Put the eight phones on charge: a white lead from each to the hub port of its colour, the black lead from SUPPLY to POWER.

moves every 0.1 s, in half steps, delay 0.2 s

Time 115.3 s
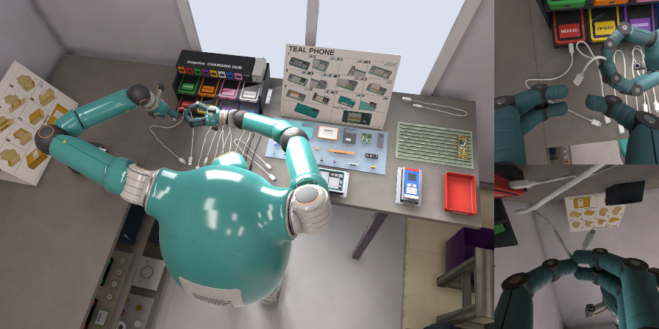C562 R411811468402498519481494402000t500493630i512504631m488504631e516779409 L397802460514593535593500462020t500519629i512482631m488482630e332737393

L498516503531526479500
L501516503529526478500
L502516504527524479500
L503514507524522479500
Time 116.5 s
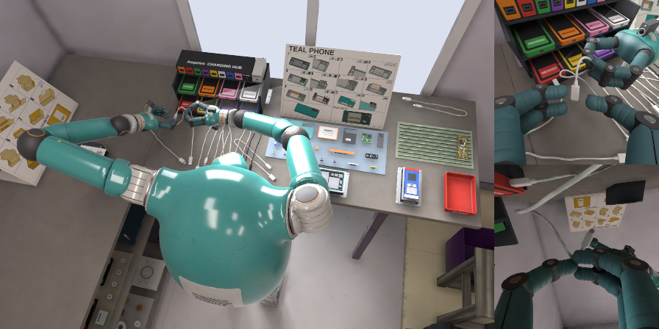C562 R411810468402498519481495402000t500493630i512504631m488504631e517778410 L398808462556561556571499430020t500519629i512482631m488482630e330727383

L500500500
Lt500499500
L502500501t500497499i500502499m500502499
L502502501t500499500i500501500m500500501
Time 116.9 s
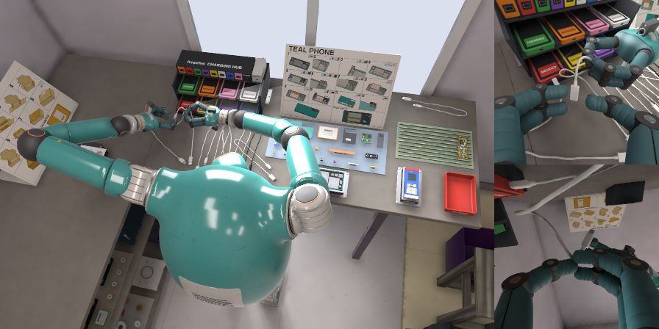C562 R411811468402498519481494402000t500493630i512504631m488504631e517779410 L398808462556561556571499430020t500519629i512482631m488482630e330727383

Lt500498499i500502499m500502499
Lt500501500i500500501m500500501
hold
Lt500501501
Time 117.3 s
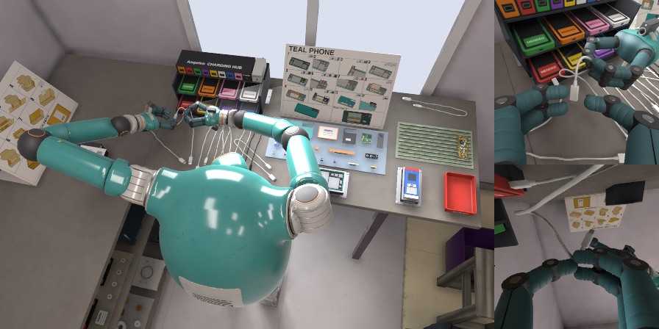C562 R411811468402498519481495402000t500493630i512504631m488504631e517779410 L398809462556561556571499430017t500517629i512484631m488483630e330727383

hold
hold
Li500500499
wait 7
Le503492507
Le502494504
Le502494504
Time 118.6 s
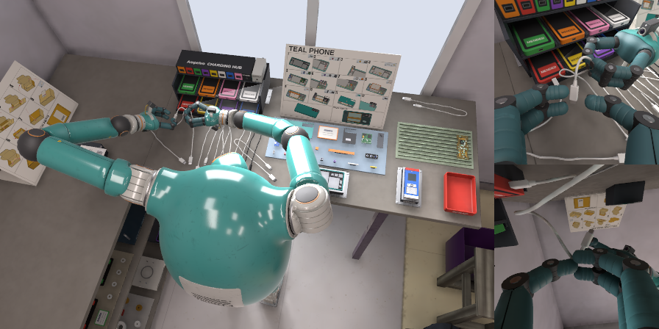C562 R411811468402498519481495402000t500493630i512504631m488504631e517779410 L398809462556561556571499430018t500518630i512483630m488483631e330727383

Le502496504
Le502496504
Le502496504
Le502496504
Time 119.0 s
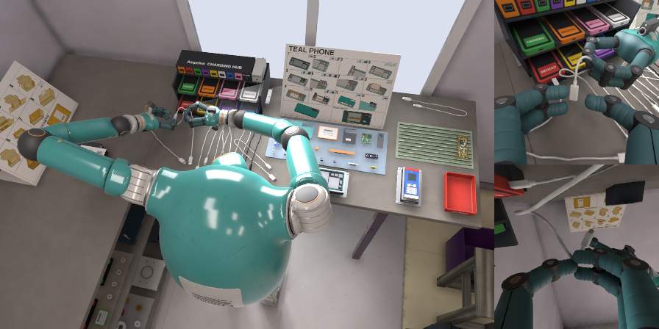C562 R411811468402498519481495402000t500493630i512504631m488504631e517779410 L398809462556561556571499430018t500518630i512483630m488483631e330727383

L502500501499500502500e502496504
Re500500500 Le509484512
Re495498497 Le507484511
Re491494495 Le507482509
Re491498492 L498500499e507484511
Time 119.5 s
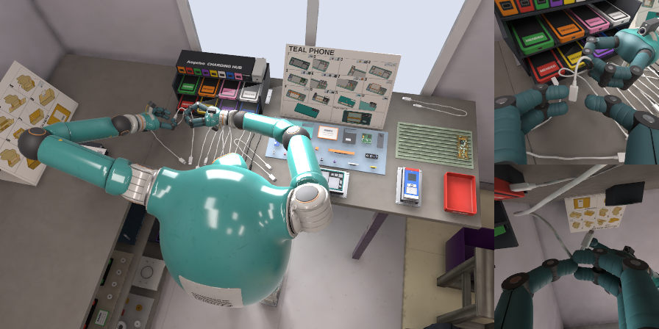C562 R411811468402498519481494402000t500493630i512504631m488504631e517779411 L399809463556562556571499430018t500518630i512483630m488483631e330727384

Re491498492 Le509482512
Re492498493 Le508482514
Re492498493 L500502500500502500500e510480515
Re493496491 L502504504500504500500e513480524
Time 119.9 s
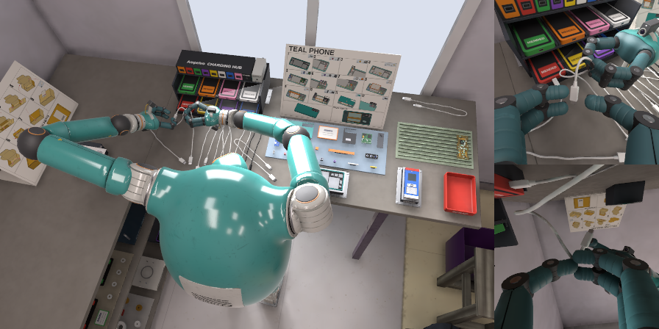C562 R411810468402498519481495402000t500493630i512504631m488504631e518779411 L398808463556561556571499430018t500518630i512483630m488483631e330726384

L507504509498506499500e513478533
L508508510496508500500e520476540
Re495502497 L507512509493510500500e526470546
L504520509492512502500e531470553
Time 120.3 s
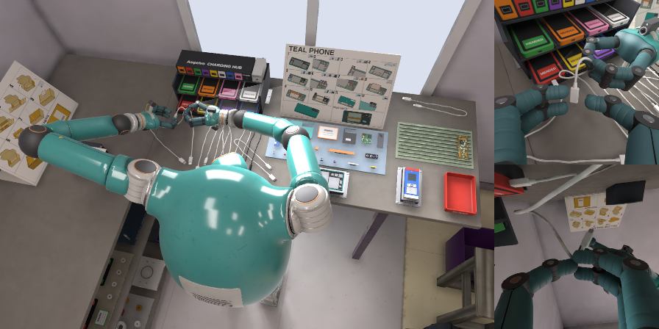C562 R411811468402498519481494402000t500493630i512504631m488504631e517778411 L399809464557561555570499429018t500518630i512483630m488483631e331726385

L506526510491514504500e532472559
L504504516493514503500e528470547
L504506512495512501500
L504512505496508500500
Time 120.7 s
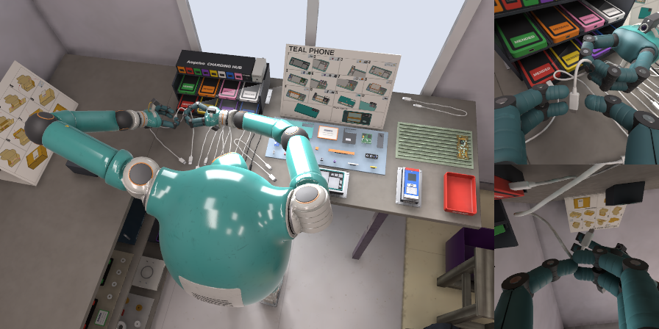C562 R411810468402498519481495402000t500493630i512504631m488504631e516779410 L401811466561563548564496424018t500518630i512483630m488483631e335722394

hold
L501500503
hold
hold
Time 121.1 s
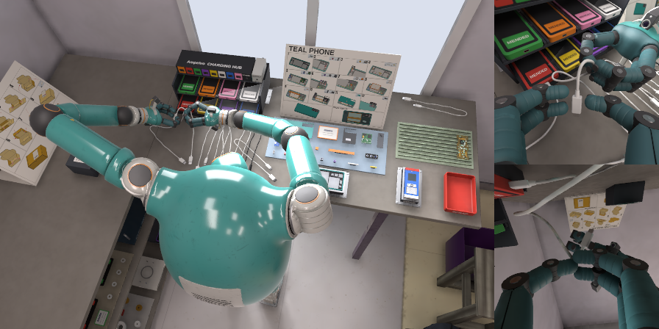C562 R411811468402498519481494402000t500493630i512504631m488504631e516778410 L402813467563564544561494421018t500518630i512483630m488483631e339720399

L500502500498502499500
L502504501497504498500
hold
hold
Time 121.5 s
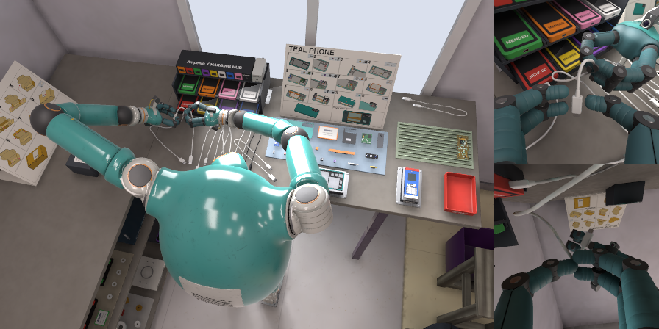C562 R411810468402498519481495402000t500493630i512504631m488504631e516778410 L402813467564564543560493420018t500518630i512483630m488483631e339720400

hold
Lt500495500i500505501m500506500
hold
Li500505500
Lt500496500i500506500m500506500
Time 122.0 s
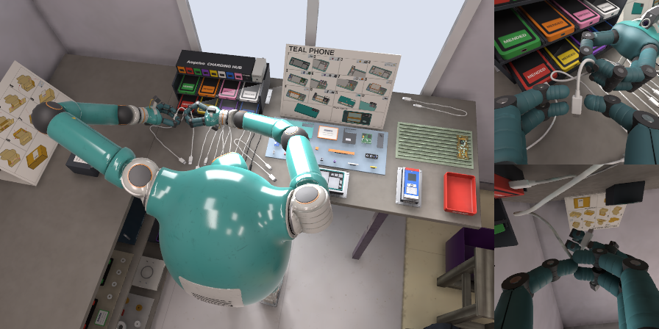C562 R411811468402498519481495402000t500493630i512504631m488504631e516778410 L402813467565564542559492420014t500516630i512485631m488485631e340720401

Lt500502500i500506500m500501500
Lm500500499
Lt500498498i500502498m500504498
Lt500492495i500504496m500507496
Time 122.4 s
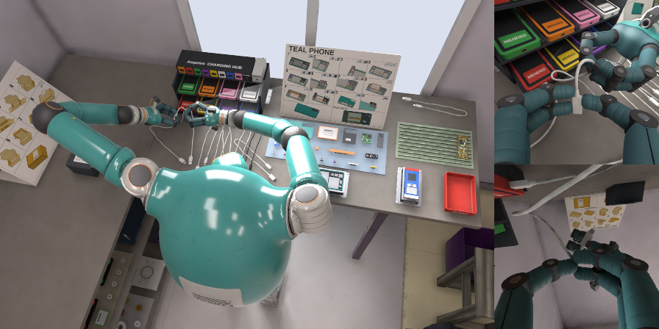C562 R411811468402498519481495402000t500493630i512504631m488504631e516778410 L402813467565564542559492420008t500515630i512491632m488488632e340720401

Lt500491495i500504496m500508496
Lt500491495i500506496m500507496
Lt500491496m500508496
hold
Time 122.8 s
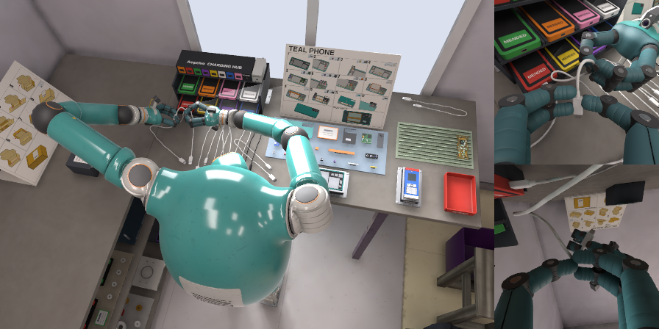C562 R411811468402498519481495402000t500493630i512504631m488504631e516778410 L402813467565564542559492420005t500513629i512492630m488490630e340720401

Lt500491495i500507497
Lm500509496
Lt500490494i500507496
hold
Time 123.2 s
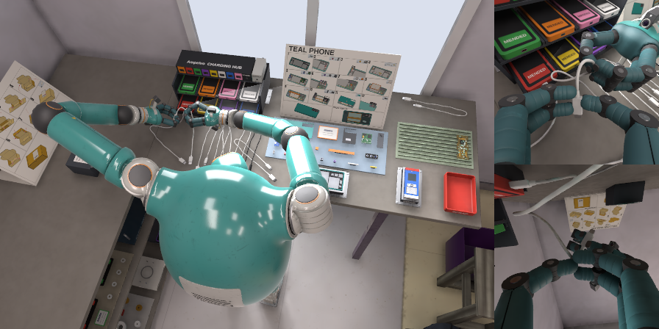C562 R411811468402498519481495402000t500493630i512504631m488504631e516778410 L402813467565564542559492420005t500513629i512492630m488490630e340720401

Li500508496m500510495
Lt500489494
hold
Li500508495
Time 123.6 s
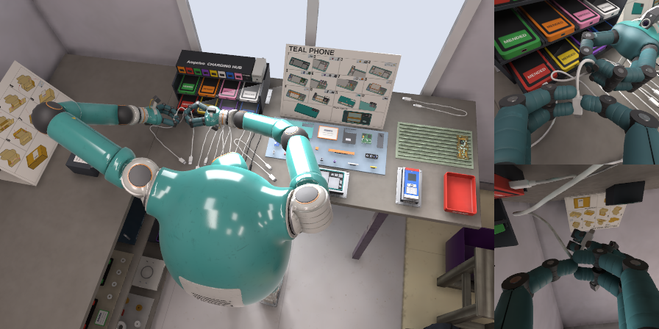C562 R411811468402498519481495402000t500493630i512504631m488504631e516778410 L402813467565564542559492420004t500513629i512492630m488490631e340720401

Li500509495m500511494
hold
Lt500488493
Rt500505497i500497498m500497498 Lm500512494
Rt500499498i500503499m500503499 Li500510494
Rt500492499i500510500m500511500
Rt500490500i500513500m500513500
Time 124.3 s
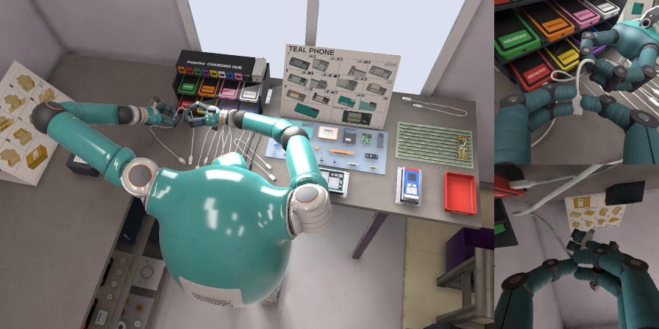C562 R411811468402498519481495402000t500493630i512504631m488504631e516778410 L402813467565564542559492420004t500512629i512492630m488490631e340720401

Rt500489500i500513500m500512500
Rt500495500i500506500m500506500
Rt500498500m500502500
hold
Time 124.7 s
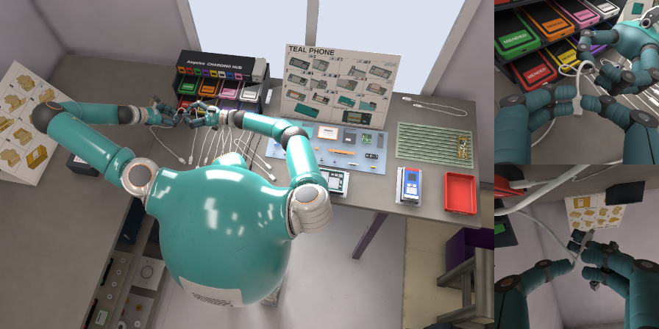C562 R411811468402498519481495402014t500484629i512515630m488515631e516778410 L402813467565564542559492420004t500512629i512492630m488490631e340720401

hold
hold
hold
hold
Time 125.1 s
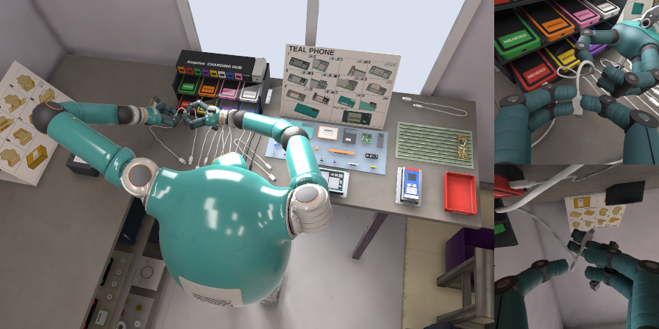C562 R411811468402498519481495402018t500482629i512517630m488517631e516778410 L402813467565564542559492420004t500512629i512492630m488490631e340720401

R510500499
R529500494
R556496489
R583488482
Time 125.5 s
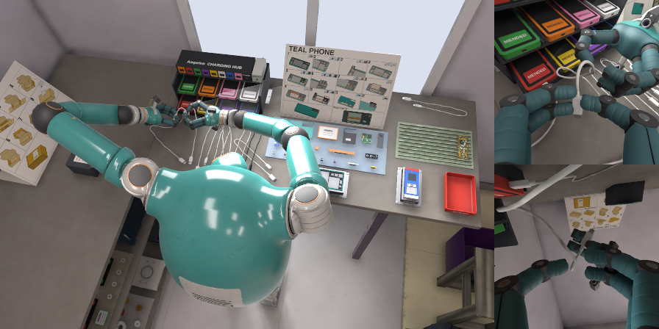C562 R412810468402498519481495402018t500482629i512517630m488517631e517778410 L402813467565564542559492420004t500512629i512492630m488490631e340720401

R600478476
R604468471
R602458466e615462483
R598450465
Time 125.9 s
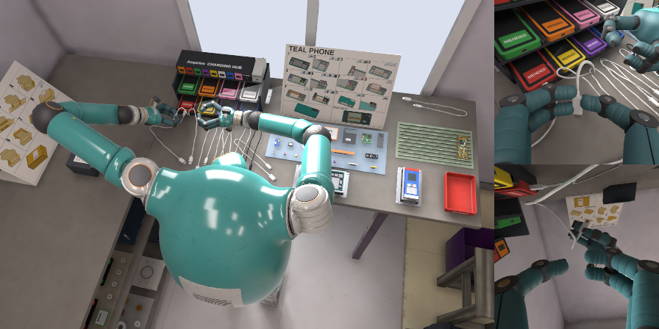C562 R429808464402498519481495402018t500482629i512517630m488517631e538777409 L402813467565564542559492420004t500512629i512492630m488490631e340720401

R589448467
R576452471 L500500500
R558464477
R541476485
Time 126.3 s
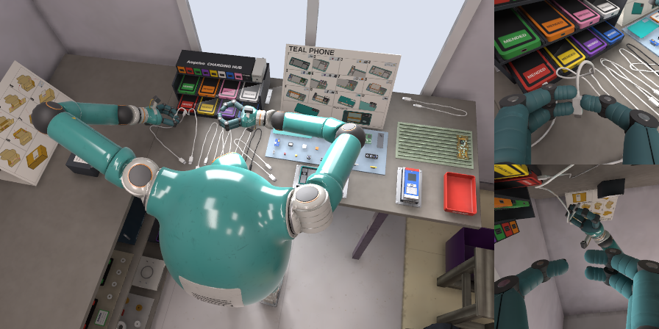C562 R450798457402498520481495402018t500482629i512517630m488517631e562768404 L402813467565564542559492420004t500512629i512492630m488490631e340720401

R524486491
R509494496
hold
hold
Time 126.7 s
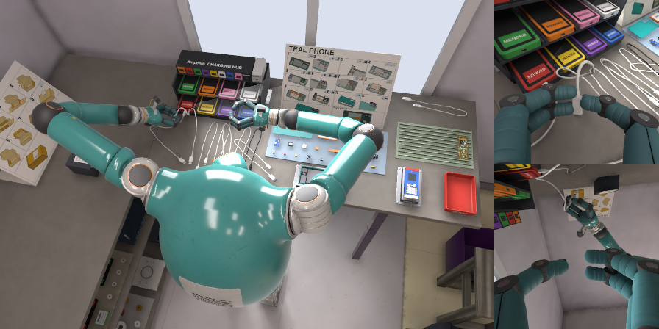C562 R460792453402498519481495402018t500482629i512517630m488517631e571763399 L402813467565564542559492420004t500512629i512492630m488490631e340720401

hold
R501498498
R508492498502498501500
R517486494503496502500
R527482490505496503500e519498484
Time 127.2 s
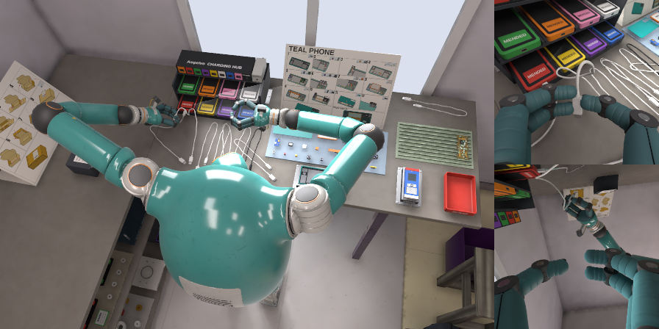C562 R460792452402498519481495402018t500482629i512517630m488517631e571763399 L402813467565564542559492420004t500512629i512492630m488490631e340720401

R536478487507494504500e526502476
R546474481508490502500e531500472
R554474476510488499500e537496466
R561476469512486496500e542494460
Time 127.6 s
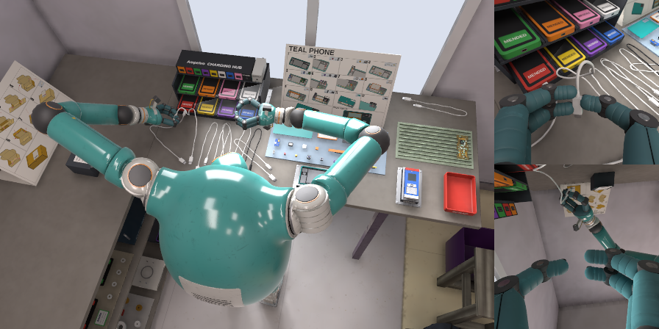C562 R466787450401495515485498401018t500482629i512517630m488517631e575761396 L402813467565564542559492420004t500512629i512492630m488490631e340720401

R569482462512484491500e544492454
R577492457511484486500e544488450
R583500451511484478500e544484445 L500498500
R588512450509484470500e542482441
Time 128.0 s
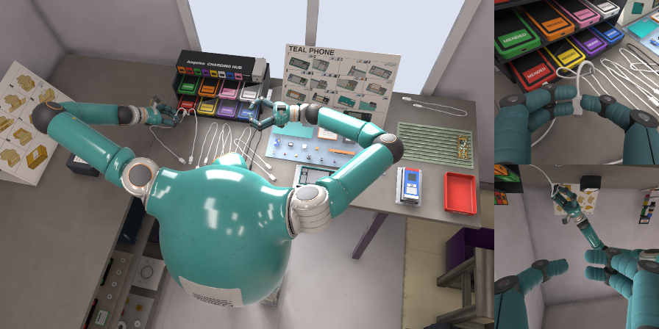C562 R479783443400498505495507400018t500482629i512517630m488517631e584760387 L402814467565564542559492420004t500512629i512492630m488490631e340720401

R595522450506484462500e540478438
R604532450504488454500e536472435
R610540452499492448500e532470435
R621542458497498442500e529468436
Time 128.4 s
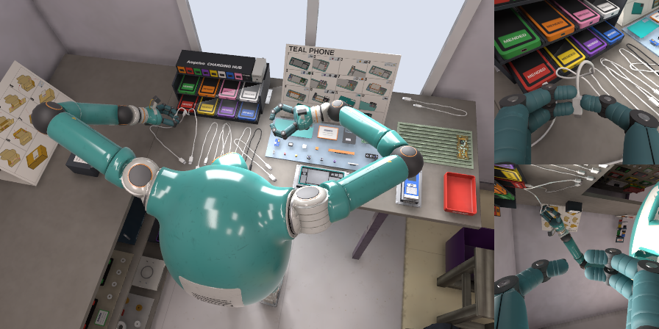C562 R499785432402521494509513401018t500482629i512517630m488517631e594756373 L402813467565564542559492420004t500512629i512492630m488490631e340720401

R629540463496504437500e525464435
R634536466495508434500e520462440
R637524470495512434500e513458443
R637518470494516436500e510462445
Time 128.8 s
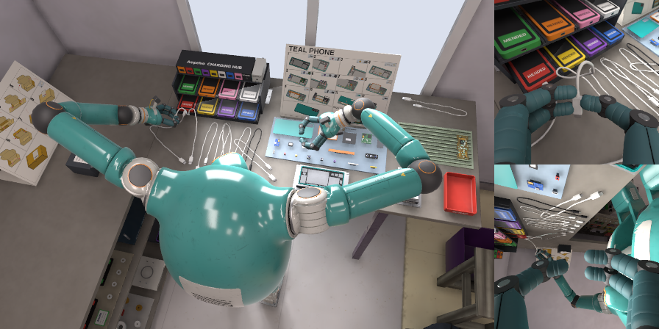C562 R526795422420559492513505401018t500482629i512517630m488517631e601749358 L402814467565564541559492420004t500512629i512492630m488490631e340720401

R632504474495520439500e505462452
R625496477495522441500e502464462
R613486479497520447500e500466465
R597478481498518452500e499470471
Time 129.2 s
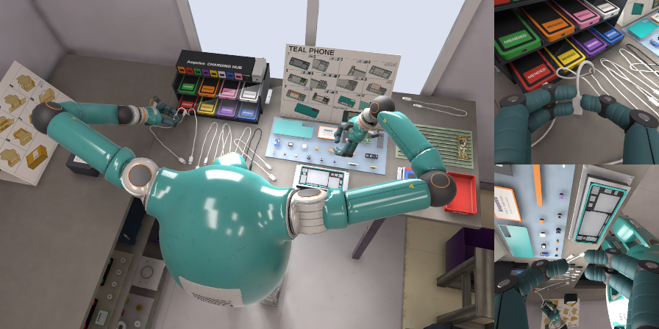C562 R557800415456590497501497400018t500482629i512517630m488517631e603740346 L402813467565564542559492420004t500512629i512492630m488490631e340720401

R582478484500516461500e498476476
R561482488501514470500e498482480
R543484491501510479500
R525488494500506488500
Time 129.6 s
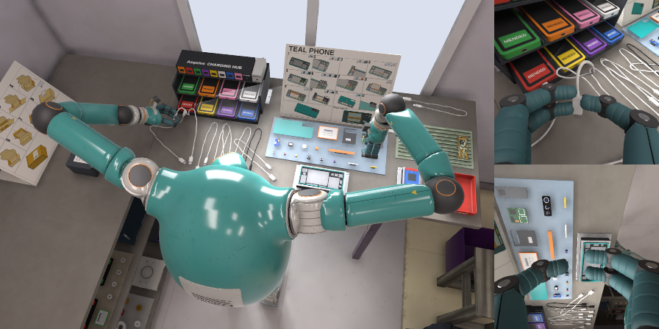C562 R580796411490599500485498401018t500482629i512517630m488517631e603733339 L402813467565564542559492420004t500512629i512492630m488490631e340720401

hold
R502500501
hold
hold
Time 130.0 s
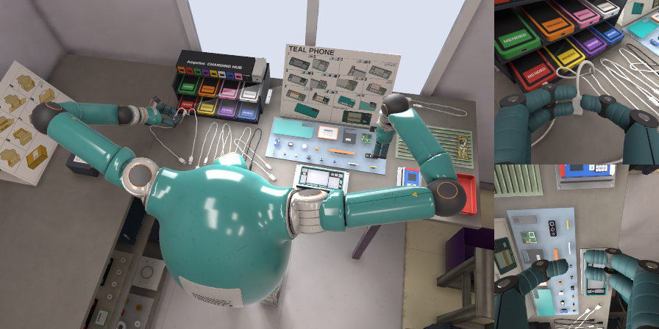C562 R586794410500600500480500402018t500482629i512517630m488517631e602731337 L402813467565564542559492420004t500512629i512492630m488490631e340720401

L493502503499492502500
L488506504498482503500
L489506503498482503500
L490504501498484503500
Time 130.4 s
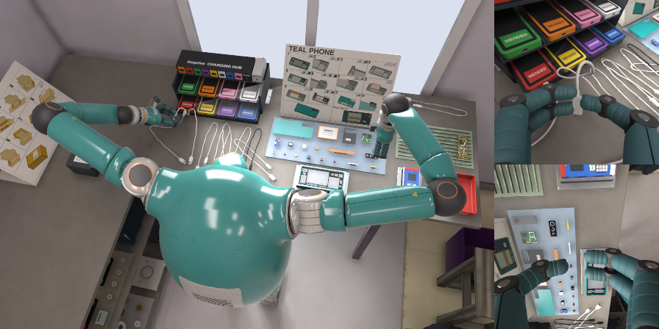C562 R586793410500600500480500402018t500482629i512517630m488517631e602731337 L402814468563564543561492421004t500512629i512492630m488490631e339720400

L492504502499486502500
L493504503499486502500
L492504502498486503500
L496504500496488502500
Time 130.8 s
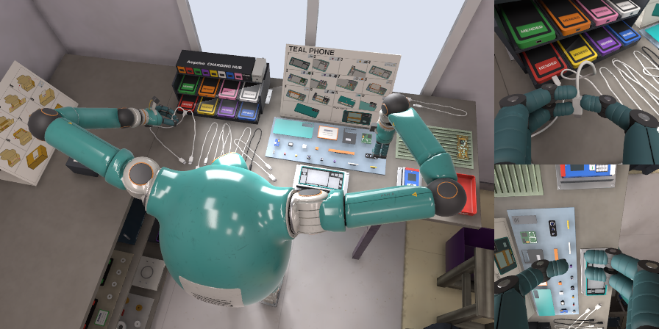C562 R586793410500600500480500402018t500482629i512517630m488517631e602731337 L399815468556566550571493430004t500512629i512492630m488490631e336723397

L495504501497488501500
L492504502496482502500
L486504503497472505500
L484504507497468505500
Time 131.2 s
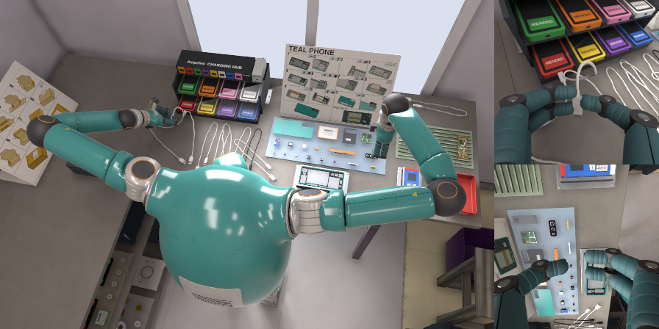C562 R586794410500600500480500402018t500482629i512517630m488517631e602731337 L398816469550568553578493437004t500512629i512492630m488490631e334727394

L484504507495464504500
L483506509492456505500
L481510508490448506500
L480510509490444506500
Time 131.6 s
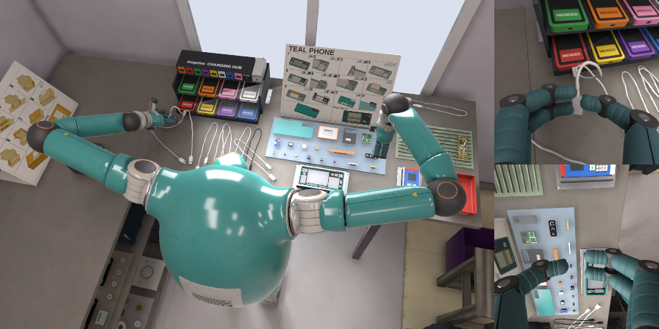C562 R586793410500600500480500402018t500482629i512517630m488517631e602731337 L394817470534572561590494457004t500512629i512492630m488490631e332730392

L479508508488442504500
L481508508489444503500
L481508508487444502500
L482508510487444502500
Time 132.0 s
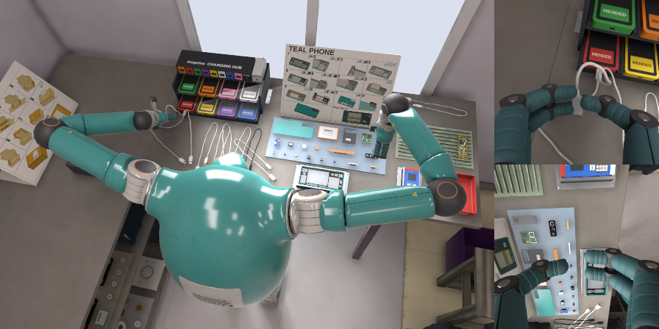C562 R586794410500600500480500402018t500482629i512517630m488517631e602731337 L389819472505578563600495498004t500512629i512492630m488490631e334735398

L482508510488444500500
L482508510489444498500
L480508509488444497500
L481508512489444496500
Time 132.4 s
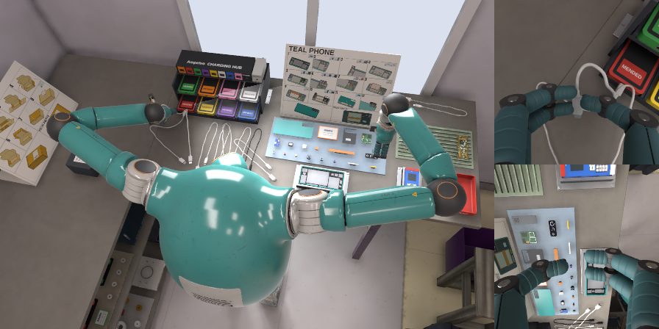C562 R586794410500600500480500402018t500482629i512517630m488517631e602731337 L384821473481583552592496539004t500512629i512492630m488490631e339740407

L485508514490444494500
L492508516490444494500
L501506514491444492500
L512502512493446491500e535512535
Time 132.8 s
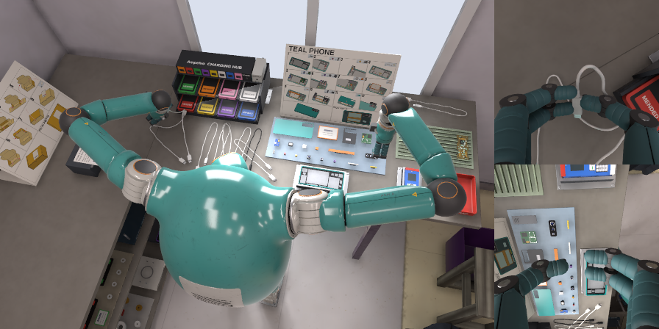C562 R586793410500600500480500402018t500482629i512517630m488517631e602731337 L380823475466588533567498574004t500512629i512492630m488490631e345744414

L520496510495446492500
L521494508494444490500
L522496506496444488500
L521496503497444489500
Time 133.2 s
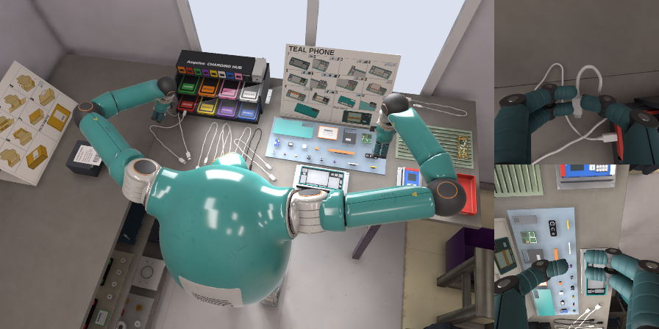C562 R586793410500600500480500402018t500482629i512517630m488517631e602731337 L382823477462592512530500595004t500512629i512492630m488490631e352748422

L521494503499444490500
L521494503500446488500
L523496504500446488500
L523496504502444489500
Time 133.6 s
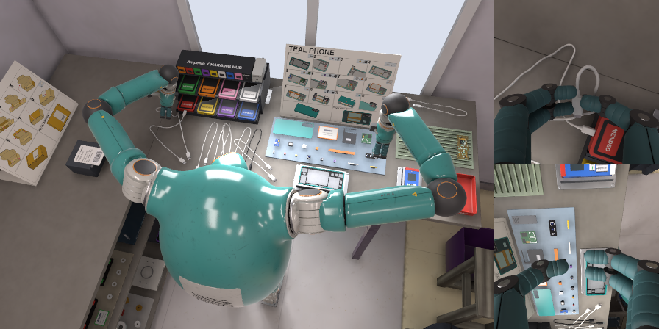C562 R586794410500600500480500402018t500482629i512517630m488517631e602731337 L387822478470595495487501599004t500512629i512492630m488490631e357750426

L523496504504444489500
L522494506506446490500
L524496507506444490500
L526496511508444491500
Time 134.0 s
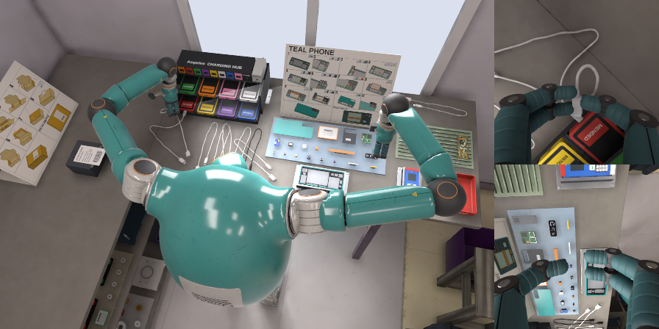C562 R586794410500600500480500402018t500482629i512517630m488517631e602731337 L393821479483597486448503585004t500512629i512492630m488490631e360752427

L526498515508444491500
L525500520510446492500
L524504526509450493500
L522506534508460495500
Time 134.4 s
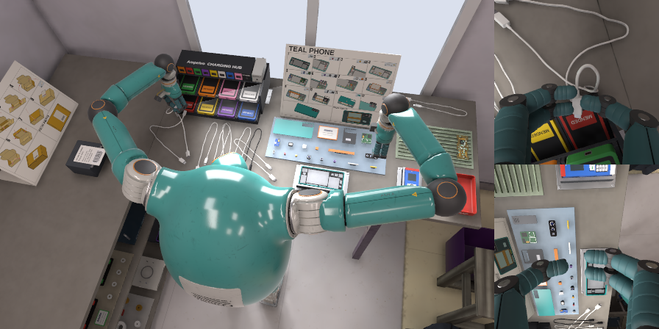C562 R586794410500600500480500402018t500482629i512517630m488517631e602731337 L398820481496599487417504556004t500512629i512492630m488490631e360753427

L518508536507472497500
L513508536503486499500
L508508530
L504504516
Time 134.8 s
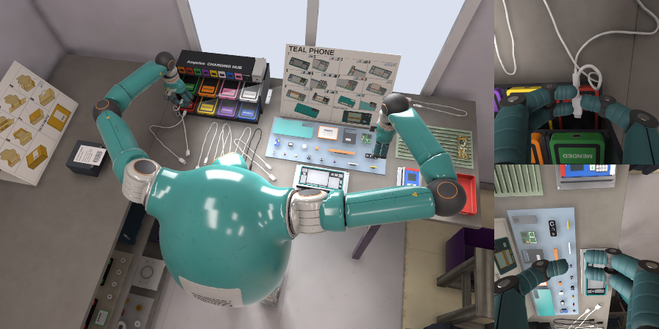C562 R586794410500600500480500402018t500482629i512517630m488517631e602731337 L403821488504600492404506529004t500512629i512492630m488490631e363755429

hold
hold
hold
hold
